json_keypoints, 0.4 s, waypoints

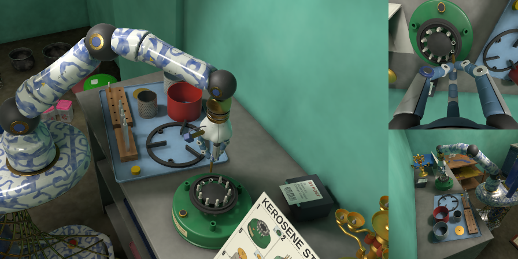R 575 -213 221, -2 0 -100, 20 98 0, 1, tips 0 -7 145, 10 5 146, -8 4 146. Base. Camera 284 -960 1052, 22 70 -68, 96 -26 4
{"arm": {"points": [576.7, -213.2, 340.5, 572.6, -223.1, 220.5, 576.9, -202.3, 220.5], "thumb": [0.0, -6.7, 145.4], "index": [9.5, 4.8, 146.2], "middle": [-7.6, 3.7, 146.0]}, "base": [0.0, 0.0, 0.000]}

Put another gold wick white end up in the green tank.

{"arm": {"points": [577.2, -213.7, 330.4, 573.7, -223.9, 210.4, 577.8, -204.3, 210.3], "thumb": [0.0, 2.3, 140.4], "index": [-8.4, -2.2, 135.3], "middle": [9.4, -1.3, 136.2]}}
